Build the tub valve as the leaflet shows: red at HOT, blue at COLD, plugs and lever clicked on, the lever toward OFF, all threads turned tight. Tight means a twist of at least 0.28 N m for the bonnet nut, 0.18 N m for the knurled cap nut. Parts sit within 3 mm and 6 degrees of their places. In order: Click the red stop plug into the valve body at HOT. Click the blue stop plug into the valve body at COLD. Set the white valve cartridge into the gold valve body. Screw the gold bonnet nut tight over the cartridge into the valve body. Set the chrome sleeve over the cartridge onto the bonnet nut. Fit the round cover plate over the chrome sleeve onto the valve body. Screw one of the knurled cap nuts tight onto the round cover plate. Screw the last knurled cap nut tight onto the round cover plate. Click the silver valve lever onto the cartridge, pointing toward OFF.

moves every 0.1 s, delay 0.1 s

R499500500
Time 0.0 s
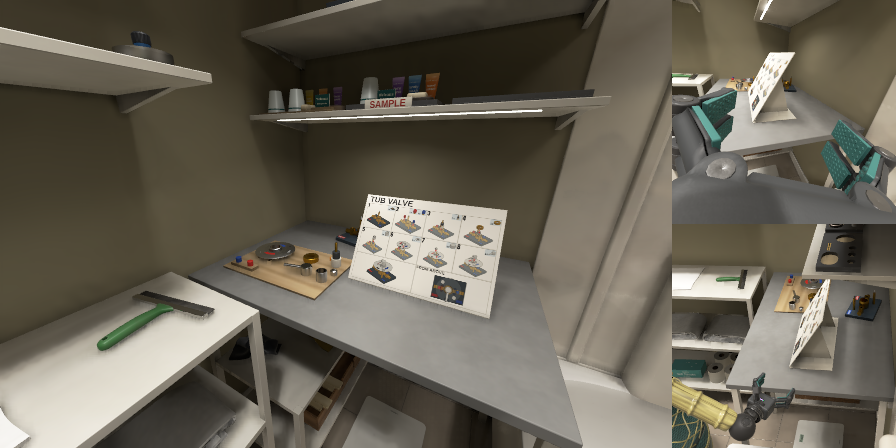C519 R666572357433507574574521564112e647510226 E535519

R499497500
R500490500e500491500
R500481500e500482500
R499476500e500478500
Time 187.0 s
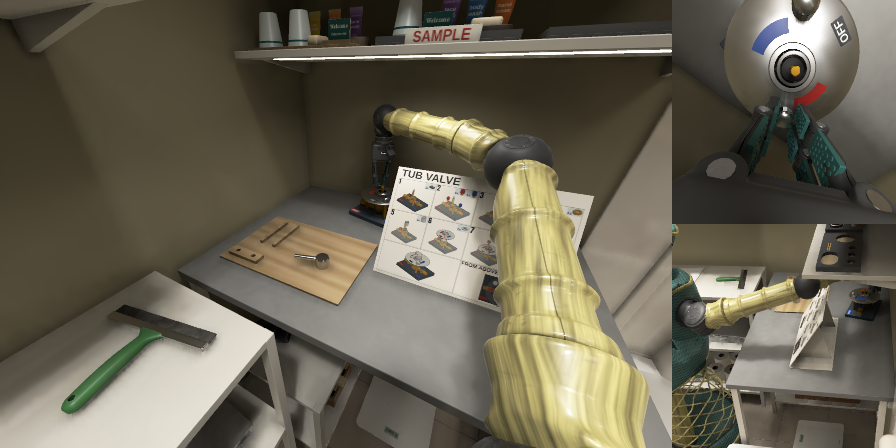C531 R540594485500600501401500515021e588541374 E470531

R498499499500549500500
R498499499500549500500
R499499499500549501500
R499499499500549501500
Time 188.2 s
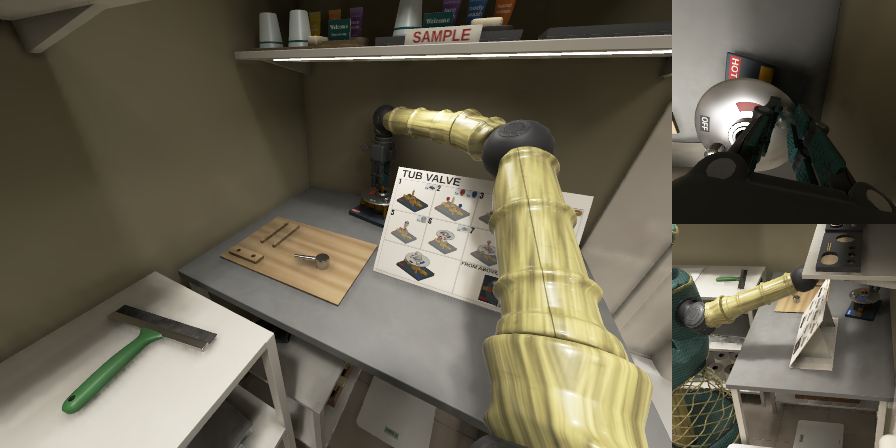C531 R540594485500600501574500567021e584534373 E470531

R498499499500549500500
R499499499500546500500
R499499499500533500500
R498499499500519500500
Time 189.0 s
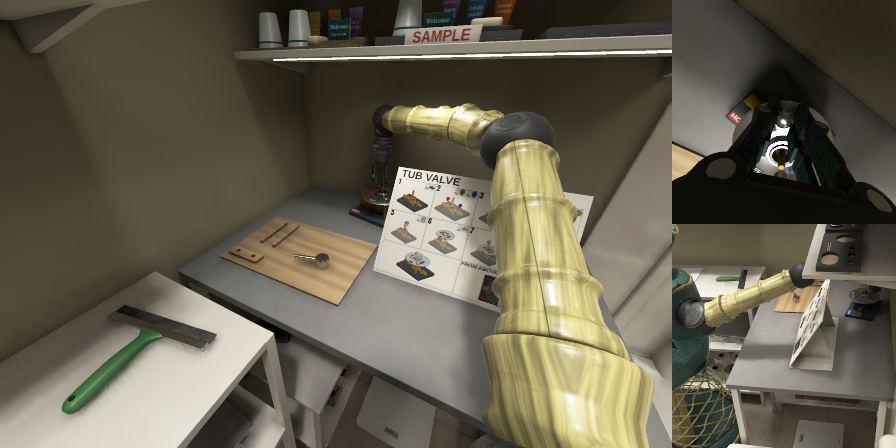C531 R540594485500600501598500482021e582531372 E470531

R498499499500499500507
hold
hold
R501499500
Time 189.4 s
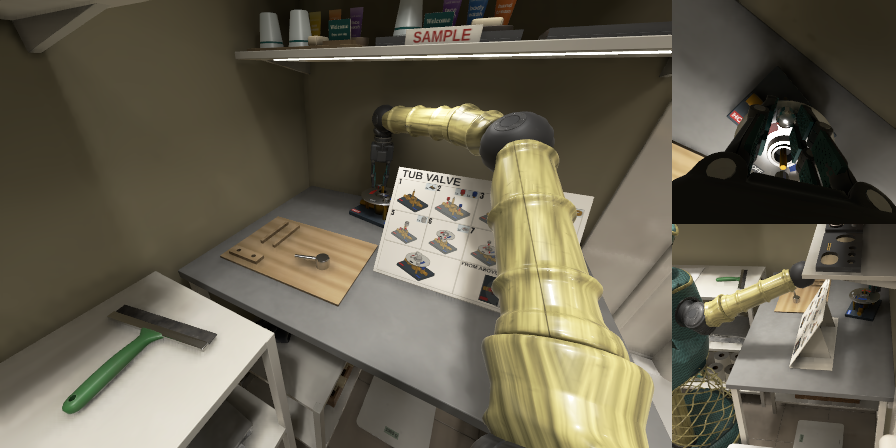C531 R539594485500600501598500483028e582531372 E470531

R500497500500497500500
R499496499500490500500
R499497499500474500500
R500498499500459500500
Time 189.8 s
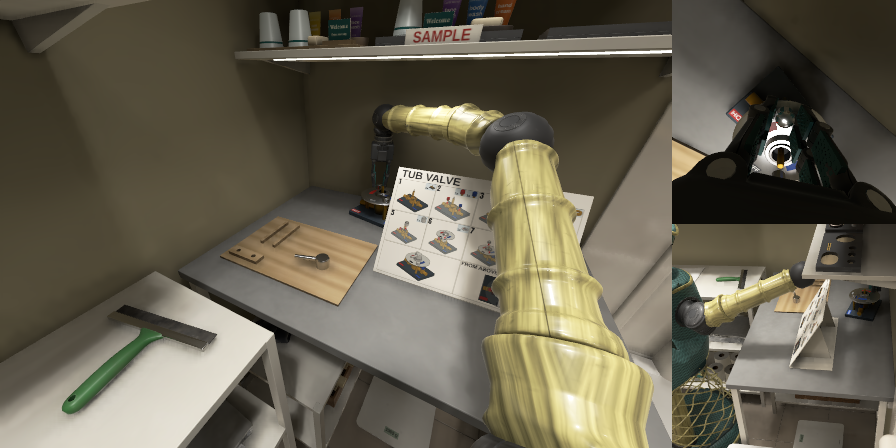C531 R540593485500600501599500489028e582531372 E470531

R500499499500453500500e503504500
R500499499500451500500
R499499499500451500500
R500499500500452500500
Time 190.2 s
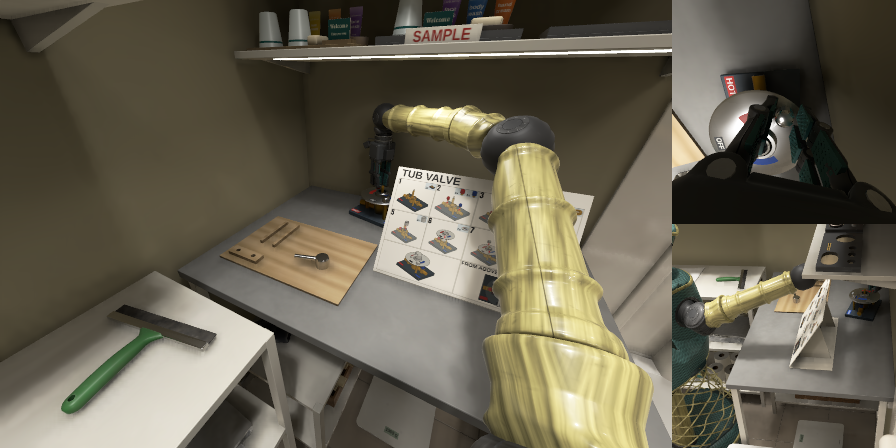C531 R540593485500600500584500555028e583533372 E470531

R500500500500452500500
R499499499500452500500
R499499499500452500500
R499499499500451500500
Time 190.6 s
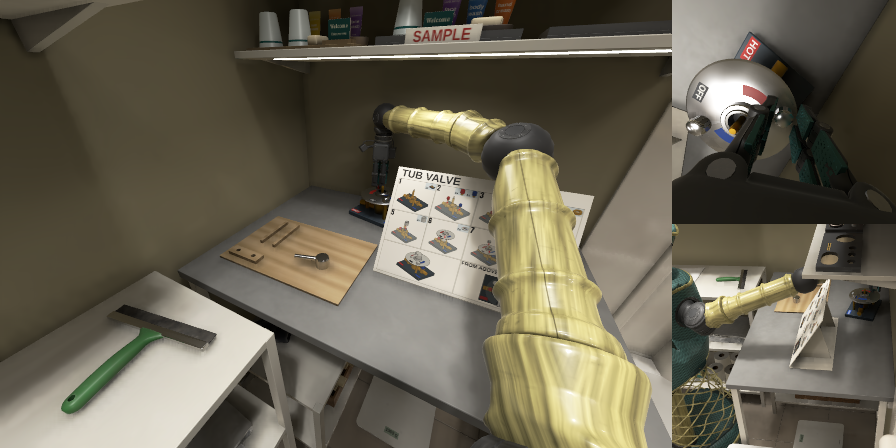C531 R540593485500600500525500597028e585536373 E470531

R500500500500451500500
R500499499500452500500
R500499499501452500500
R499499499501451500500
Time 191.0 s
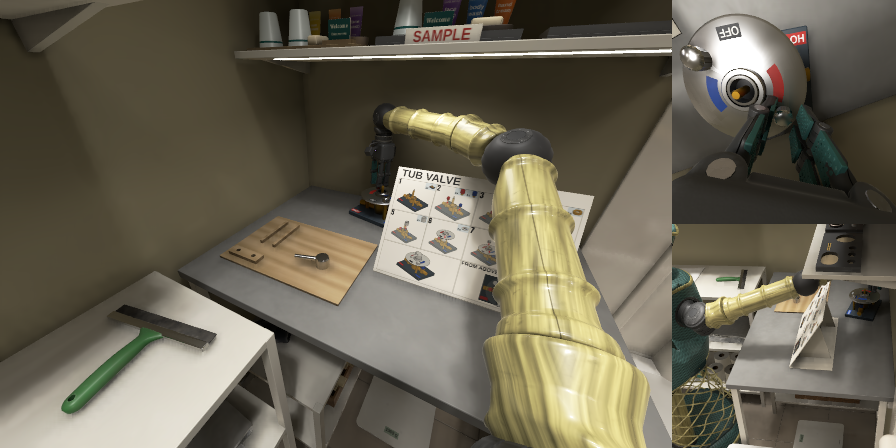C531 R540593485500600500453500588028e586539374 E470531

R499500499500451500500
R499500500500451500500
R499501500500452500500
R499500499500455500500
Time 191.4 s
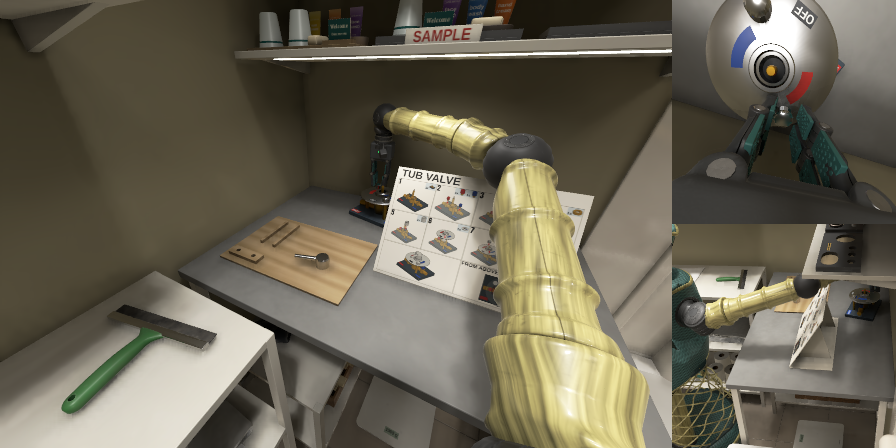C531 R540593485499600501406499533028e588541374 E470531

R500501499500468500500
R500501499500482500500
R499500499500492500500
hold
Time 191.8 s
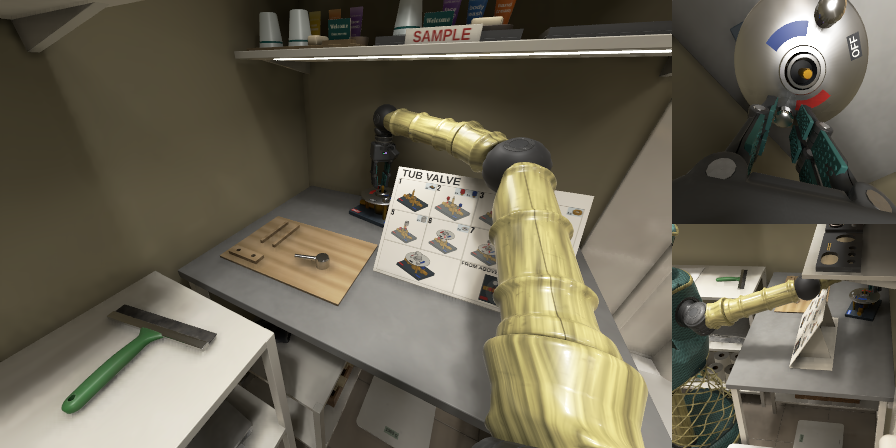C531 R540594485499600500401499484028e588543375 E470531

hold
R500499499500500500489
hold
hold
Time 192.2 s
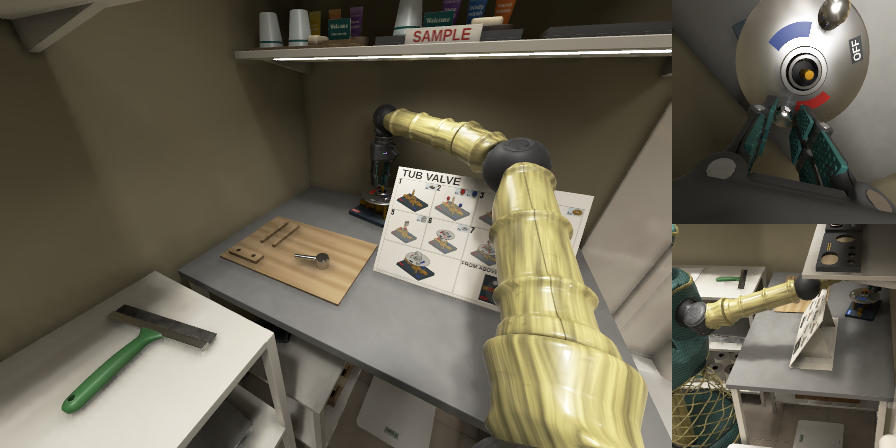C531 R540594485499600500402499481027e588543375 E470531

hold
R498499499500505500500
R498499499500523500495e498494499
R498499499500541500500
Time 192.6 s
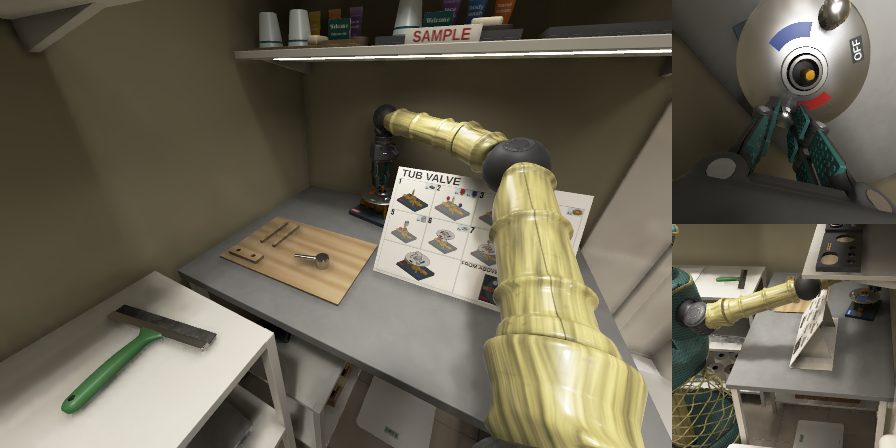C531 R540594485499600500401499484021e588543374 E470531

R499499499500548500500
R499499499500550500500
R499499499500550500500
R498499499500550500500
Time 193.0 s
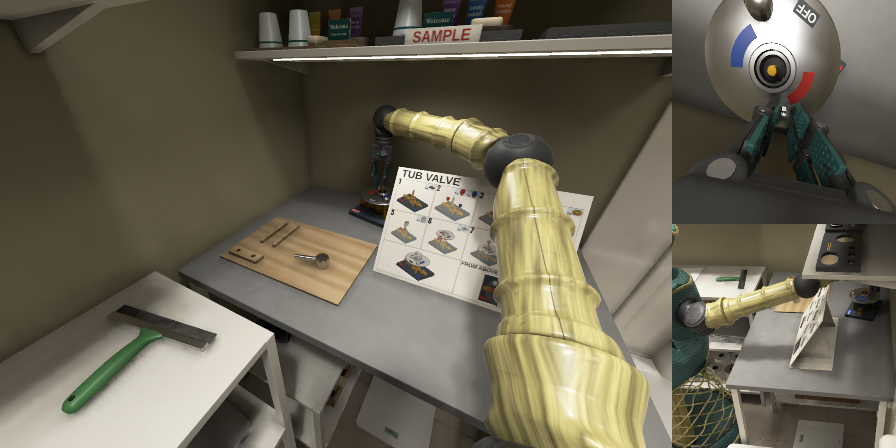C531 R540594485499600501413499550021e587541374 E470531

R498499499500549500500
R498499499499549500500
R498499499499550500500
R498498499500549500500
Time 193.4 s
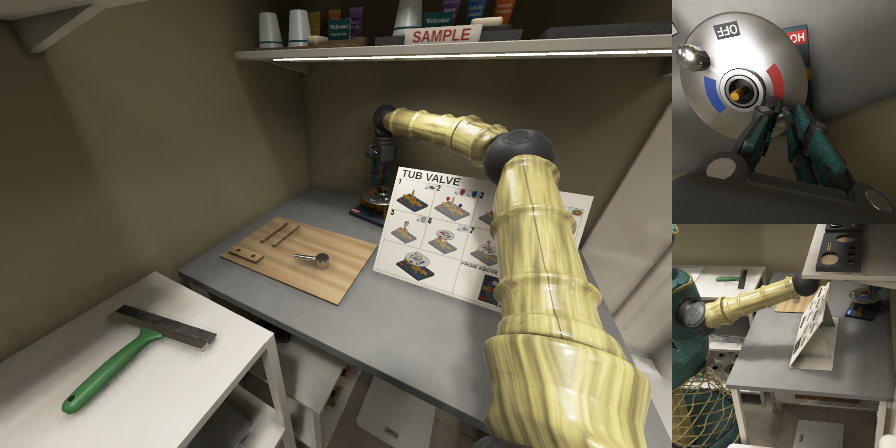C531 R540594485500600501471499596021e586539373 E470531

R498498499500549500500
R498498499500550500500
R498498499500550500500e495491498
R498498499500550500500
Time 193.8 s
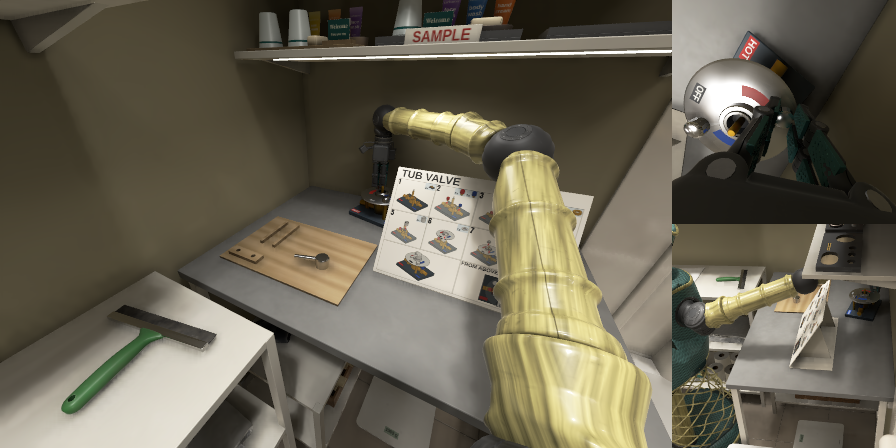C531 R540594485500600501544500590021e585536373 E470531

R498498499500550500500
R498498499500549500500
R498498499500549500500
R498498499500546500500
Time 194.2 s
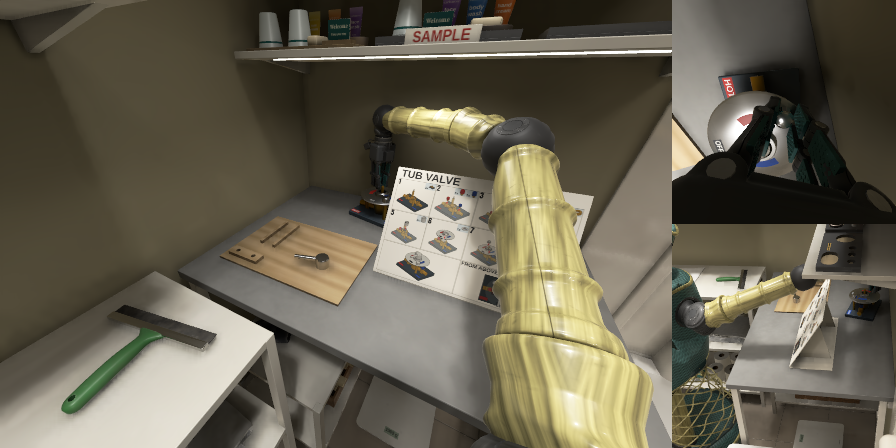C531 R540594485500600501594500535021e583533372 E470531

R498498499500533500500
R498498499500519500500
R498498499500508500500
hold
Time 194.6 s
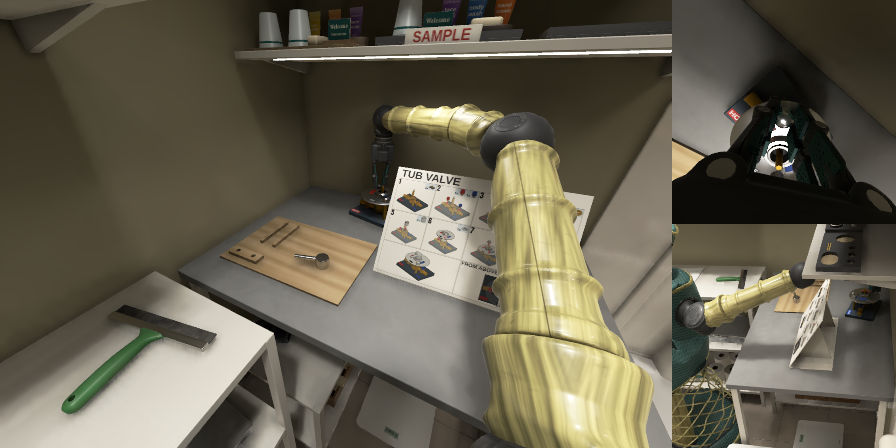C531 R540594485500600500599500485021e582531372 E470531

hold
R498498499500500500510
R498498499500500500507
hold
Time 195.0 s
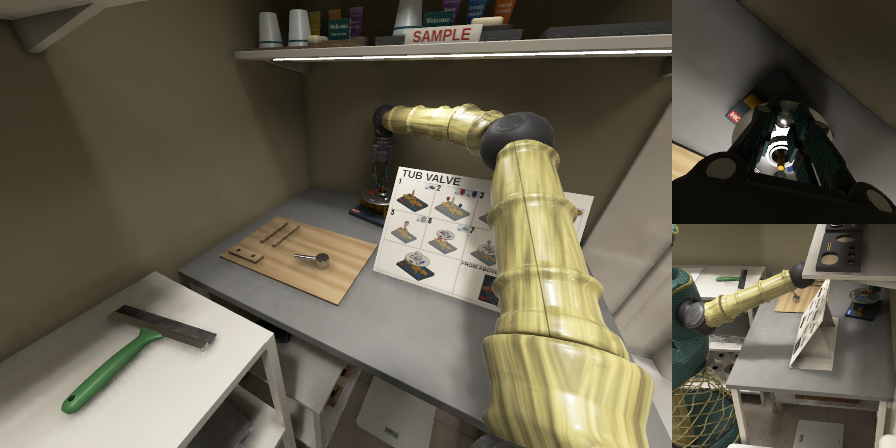C531 R540594485500600500599500483024e582531372 E470531

hold
R500499500
R500497500500497500500
R499496499500490500500
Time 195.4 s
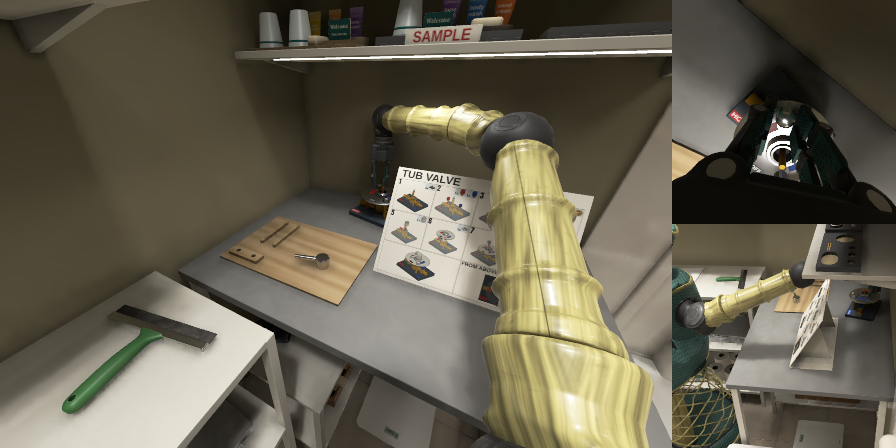C531 R540594485500600500599500483028e582531372 E470531

R499496499500474500500
R500498499500459500500
R500500499500453500500
R500500500500452500500
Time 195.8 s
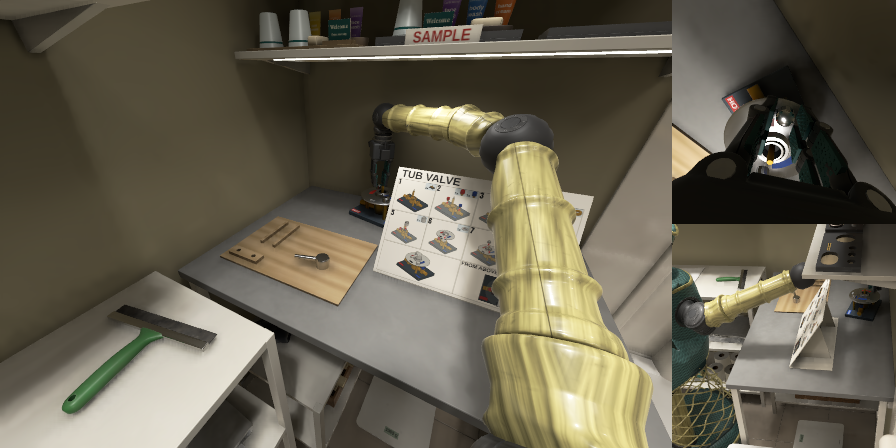C531 R539593485500600500598500521028e583533372 E470531

R500499500500452500500e502505501
R500499499500451500500
R499499499500452500500
R499499499500452500500
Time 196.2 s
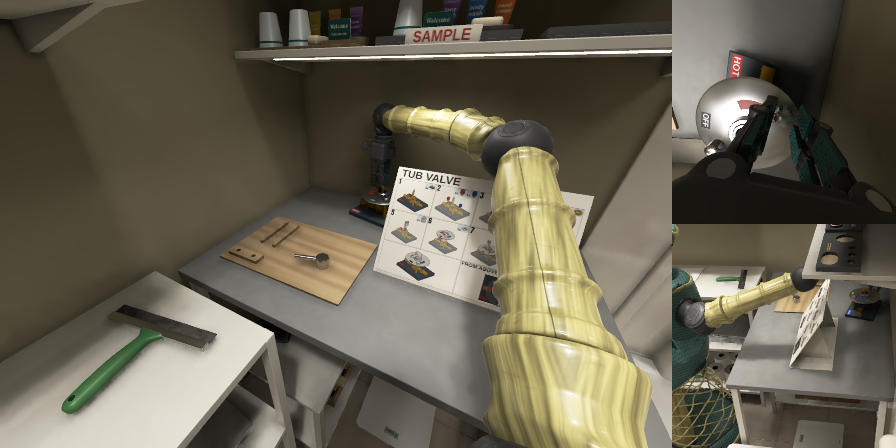C531 R540593485500600500558500582028e584535373 E470531

R499499499500451500500
R500499499500452500500
R500500500500452500500
R499499500500452501500
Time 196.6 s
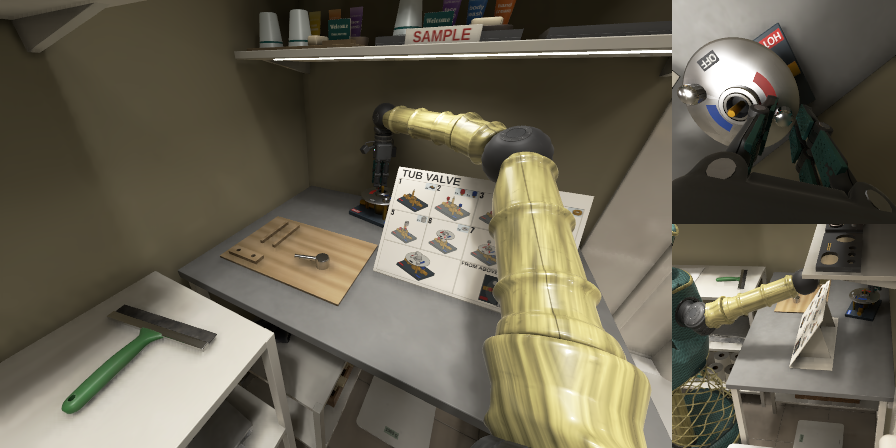C531 R540593485500600500488500599028e586538374 E470531

R499499499500452500500
R500499499501452500500
R499500499501451500500
R499500499500451500500
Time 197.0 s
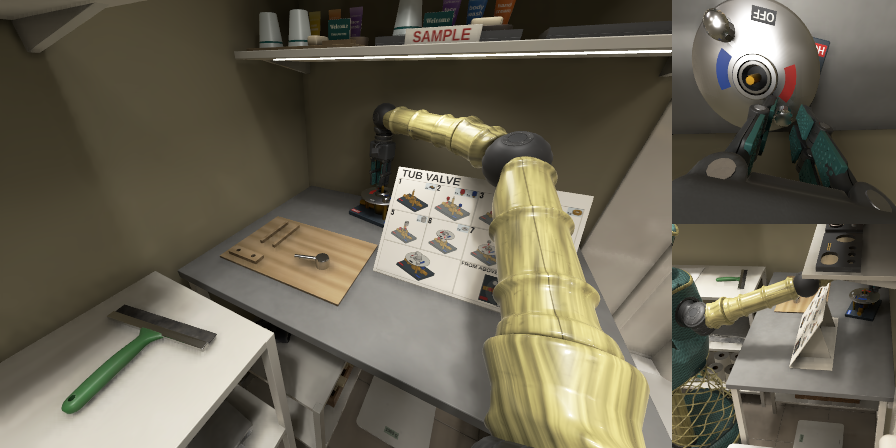C531 R540593485499600501424499566028e587540374 E470531

R499500499500452500500
R500501500500455500500
R500502499500467500500
R499502499500482500500
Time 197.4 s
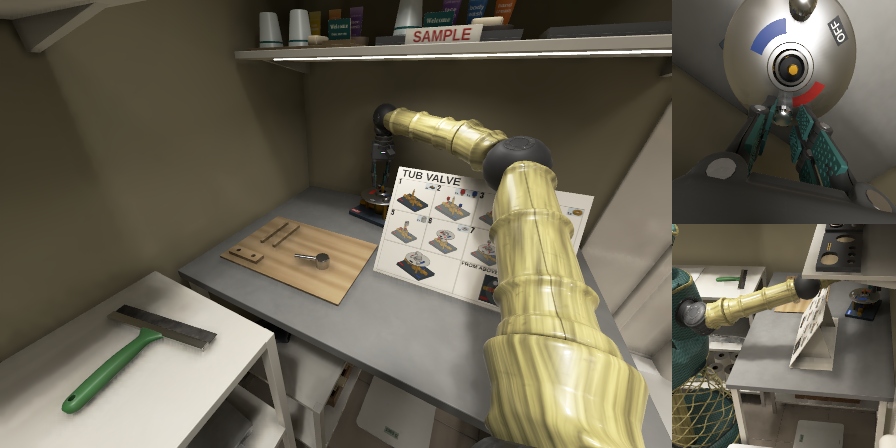C531 R539593485499600500400499499028e588543375 E470531

R499500499501492500500
hold
hold
R499499500500501500485
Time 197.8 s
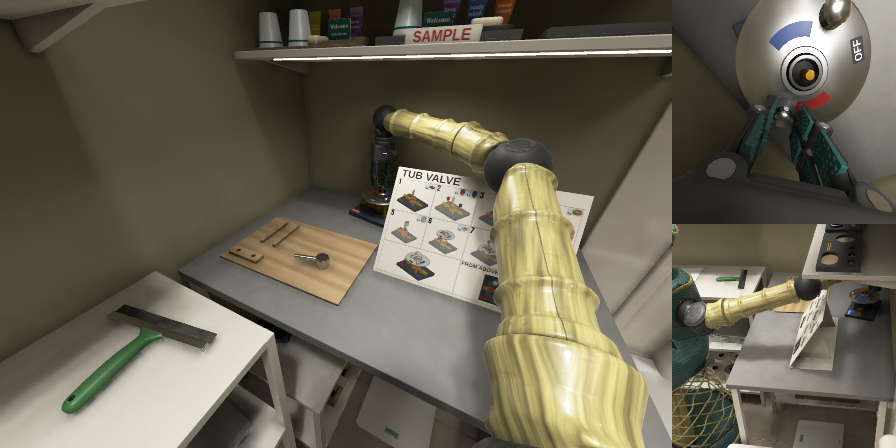C531 R539594485499600501402499481028e589543374 E470531

hold
hold
hold
R499499499500505500500
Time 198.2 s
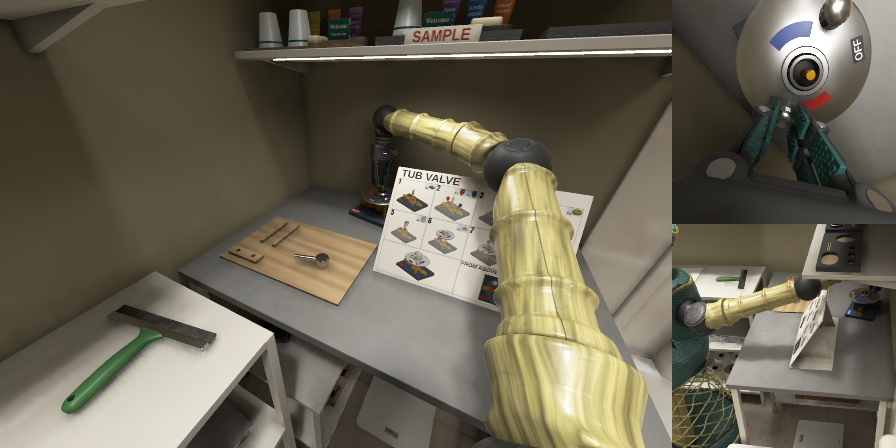C531 R540594485499600501402499482021e588543374 E470531

R499499499500523500500e498494499
R498499499500542500500
R498499499500550500500
R498499499499551500500
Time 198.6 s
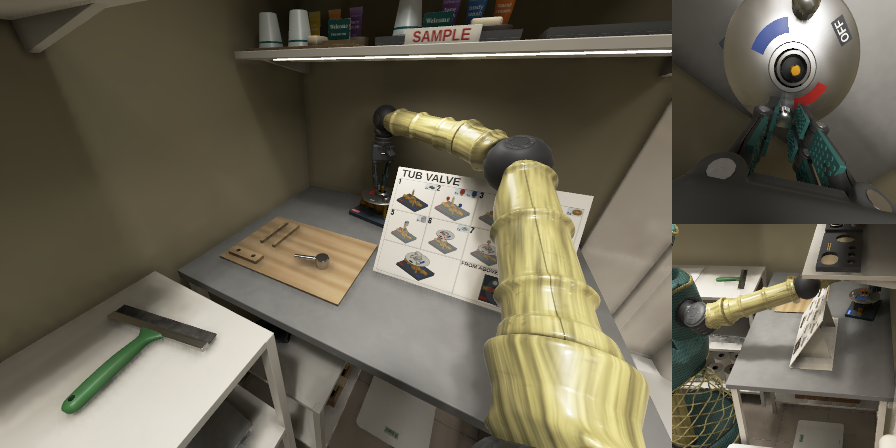C531 R540594485500600501401499516021e588541374 E470531

R498499499499550501500
R498499499500551500500
R498499499500551500500
R498499499500551500500
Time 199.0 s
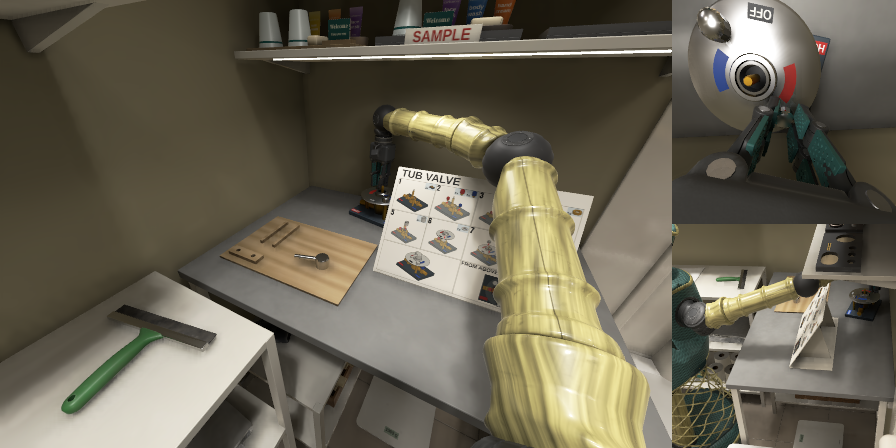C531 R540594485500600500440500580021e587540374 E470531

R498499499500551500500
R498499499500551501500
R498499499500551501500
R498499499500551500500
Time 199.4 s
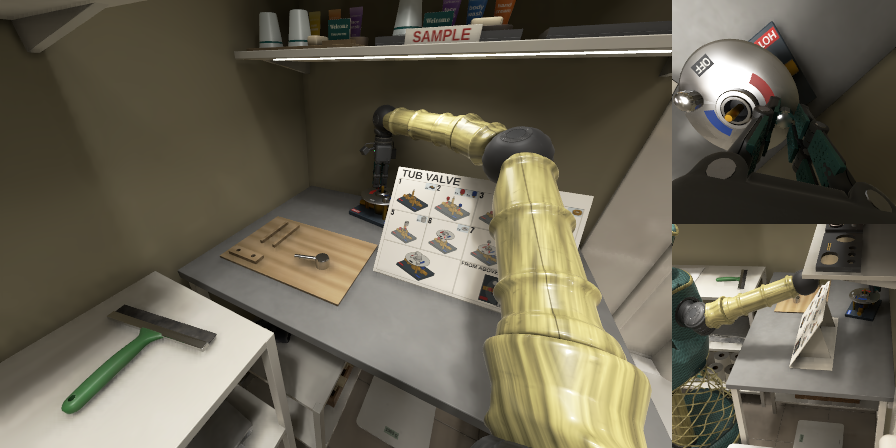C531 R540594485500600501514500599021e586537373 E470531

R498499499500551500500e494490499
R498499499500550500500
R498499499500547500500
R498499499500541500500
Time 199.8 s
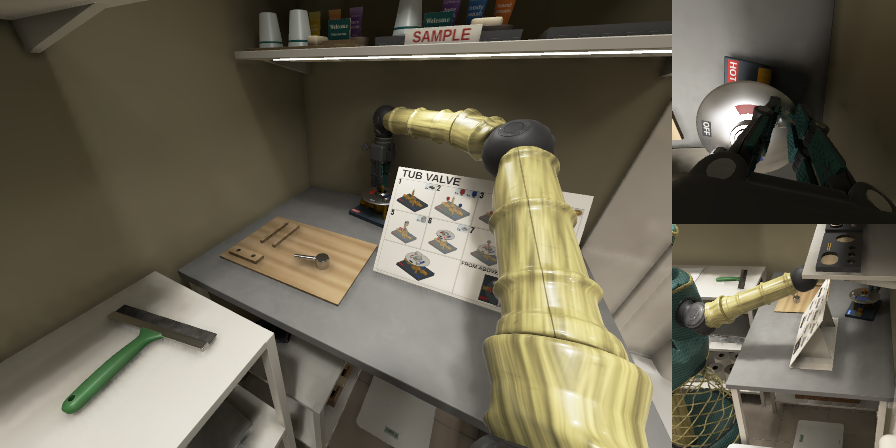C531 R540594485500600501579500562021e584534373 E470531

R498498499500534501500
R498498499500528501500
R498498499500522500500
R498498499500516500500
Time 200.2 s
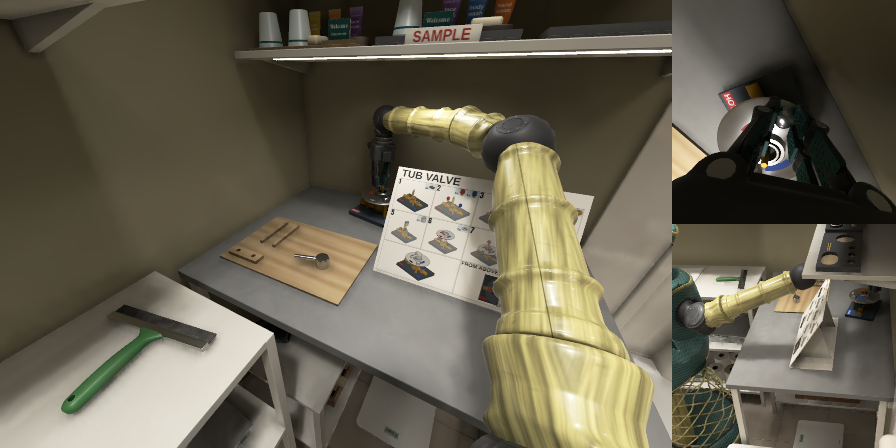C531 R540594485499600501599500515021e583532372 E470531

R498498499500511500500
R498498499500506500490
hold
hold
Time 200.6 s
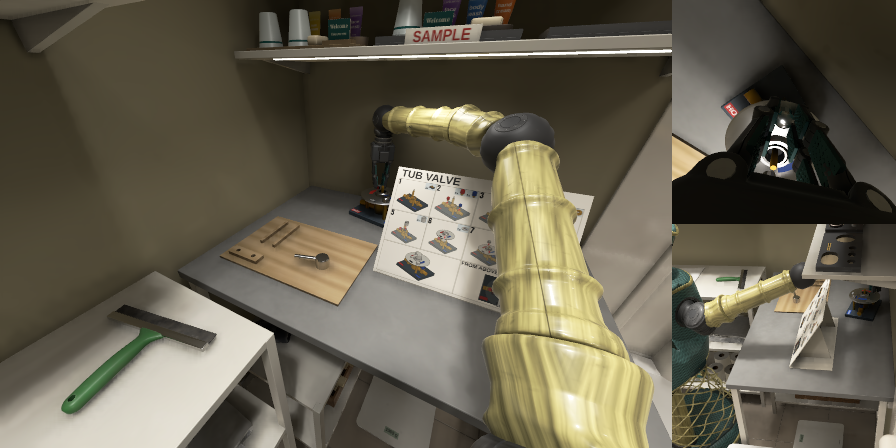C531 R540594485500600501600500499021e582532372 E470531

hold
hold
R498498499500507501500
R498498499500513501500
R498498499500509500500
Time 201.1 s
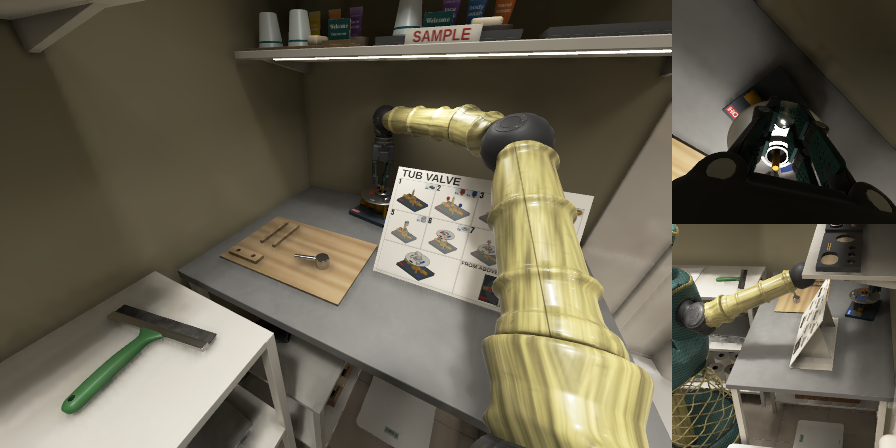C531 R540594485499600500600501492021e582532372 E470531

R498498499500504500500
hold
hold
R498498499500507500500
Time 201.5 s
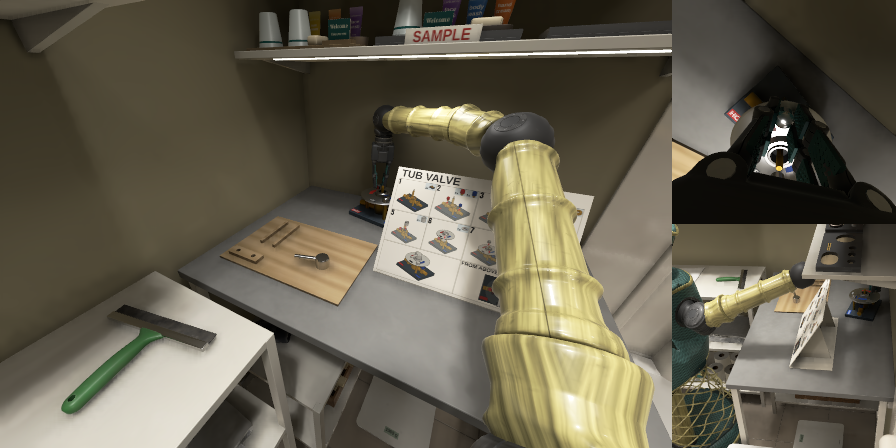C531 R540594485500600500599500487021e582531372 E470531

R498498499500513500500
R498498499500510500500
hold
hold
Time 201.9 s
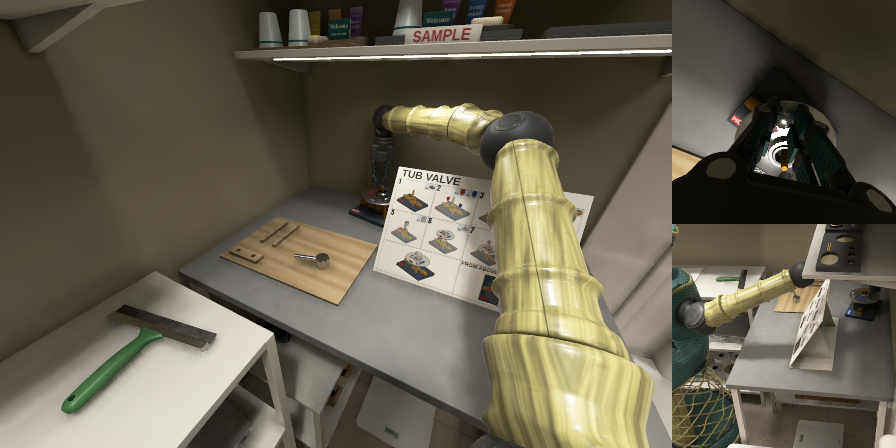C531 R540594485500600500597500475021e582531372 E470531

R498498499500501500510
R498498499500501500508
hold
hold
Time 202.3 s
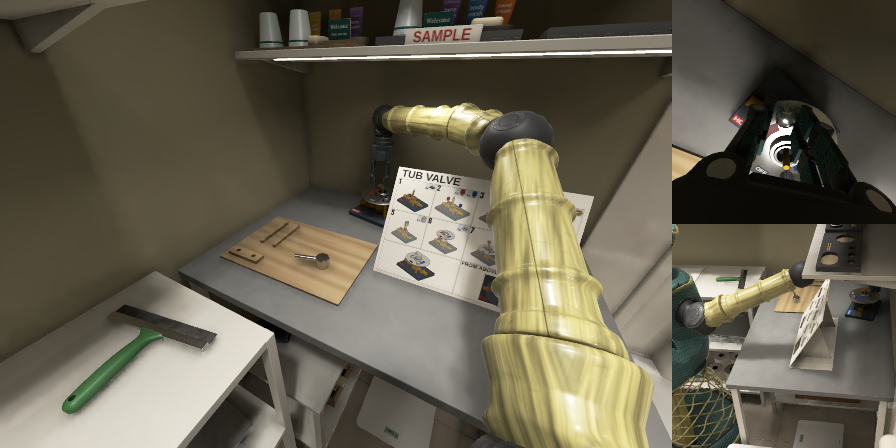C531 R539594485500600500597500475029e582531372 E470531

R500499500
R500495500
R499489499
R499481498
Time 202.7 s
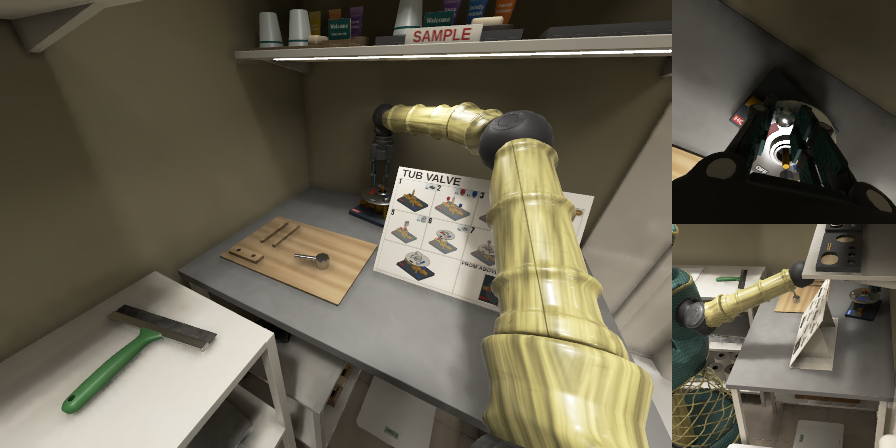C531 R540593485500600500597500474029e581531372 E470531

R498476496500499500500
R495476490500495500500
R490480483501491500500
R485491473500486500500
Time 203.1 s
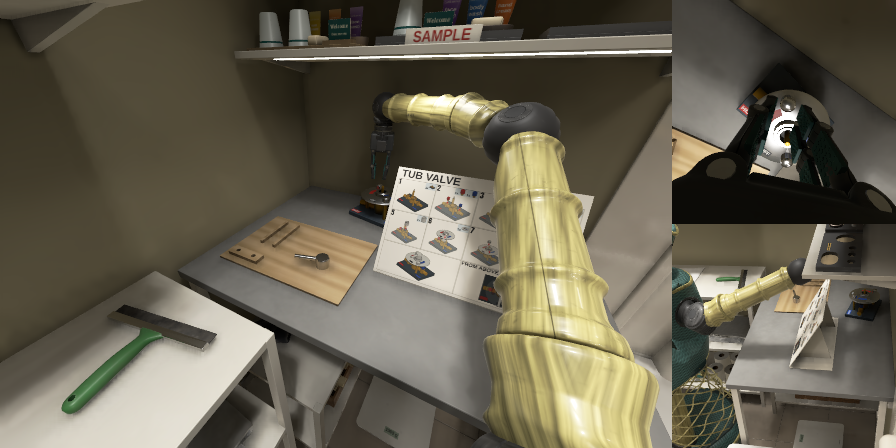C531 R538583482500600501598500479029e582527370 E470531

R480501464500481500533
R476508459500478500500
R474511456500476500500
R473512454499476500500e521497488
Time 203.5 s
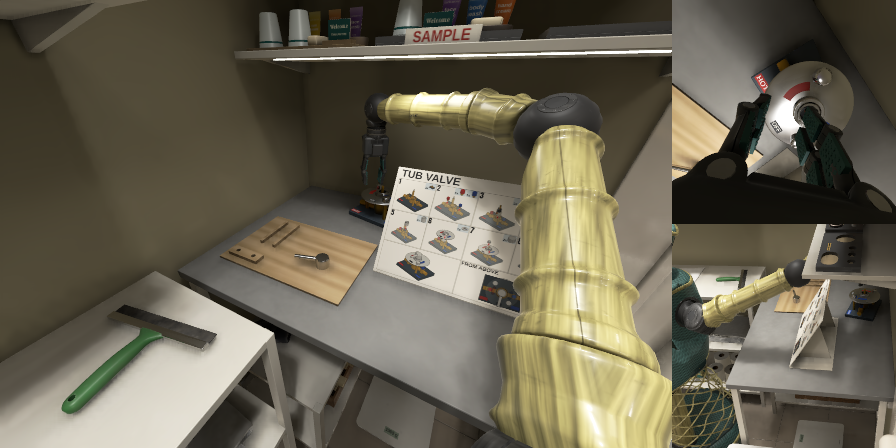C531 R529585466500600501600500509057e591523364 E470531

R474513454499476500500e518498490
R474513454499476501500
R474513455499476501500
R474513455499476500500
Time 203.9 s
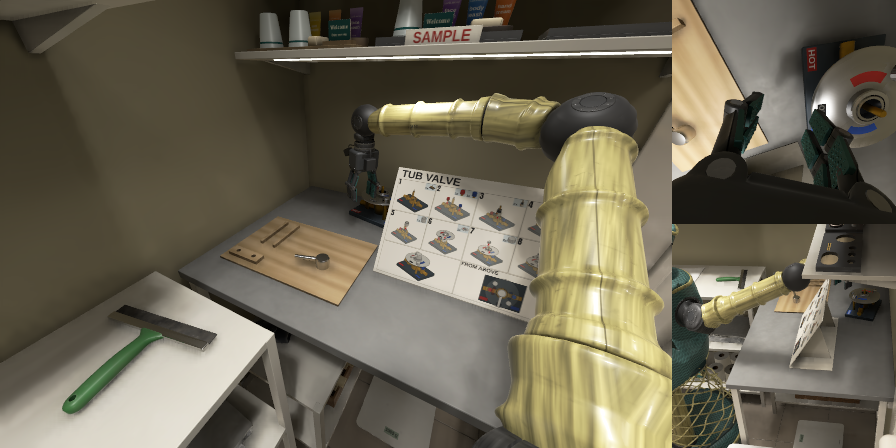C531 R518591446499600501590500544062e600523359 E470531

R473513455500475500500
R473513454500475500500
R474513454499476500500
R474514455499476500500
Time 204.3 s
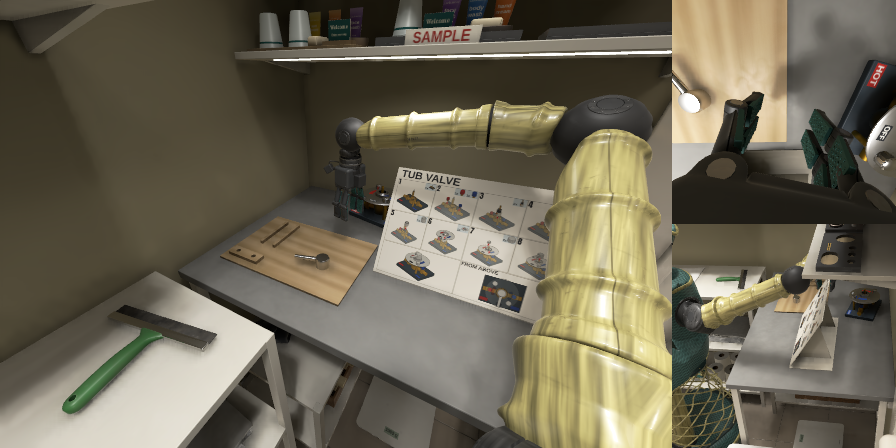C531 R506596427500600502567499574062e604523358 E470531

R473514455499476501500
R474513455499476501500
R475513456499476500500
R477512461499479500500
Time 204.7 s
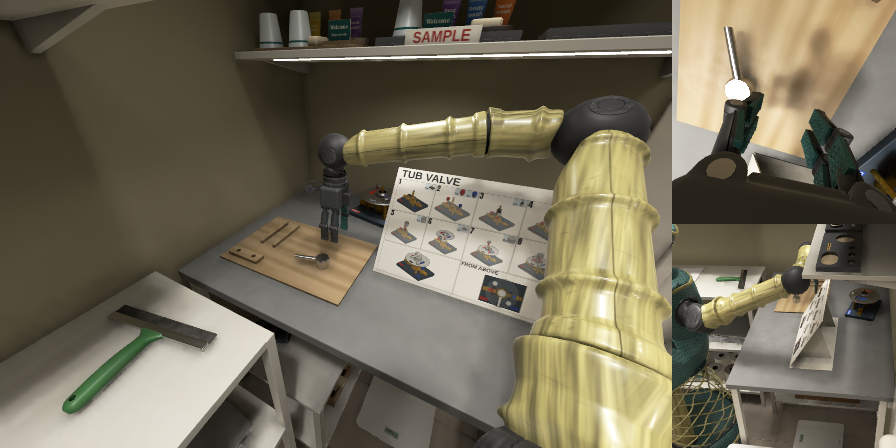C531 R495603407499600501536499593062e604524358 E470531

R480510467499482500500
R486507476499487500500
R491504485499492501500
R496502493
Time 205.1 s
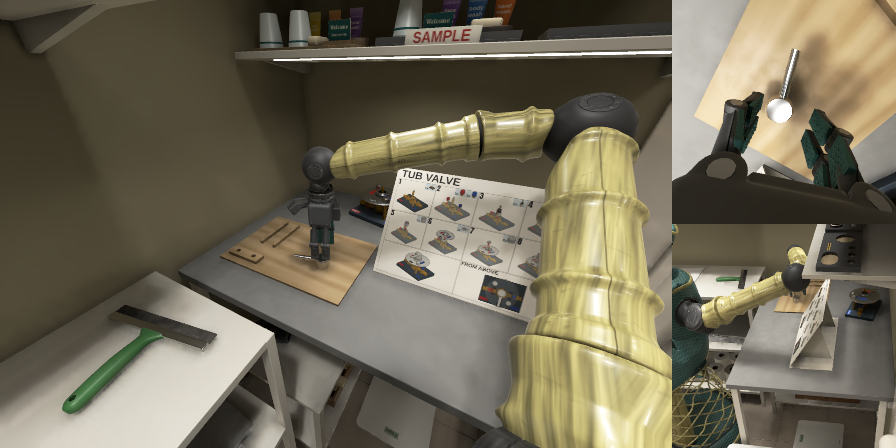C531 R488606394500600501513499599062e601523359 E470531

hold
R500500500500500500500
hold
hold
R499502500
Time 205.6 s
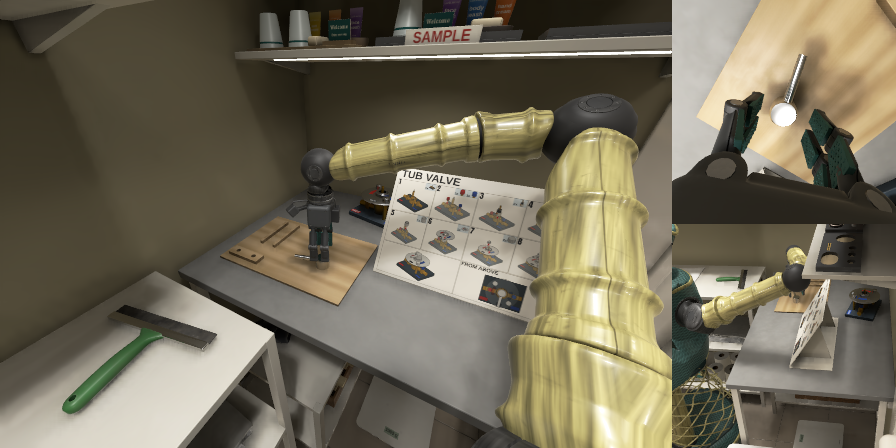C531 R487607393499600501511500599062e601523360 E470531

R499505500
R500509500
R500511499500501499500
R500513500
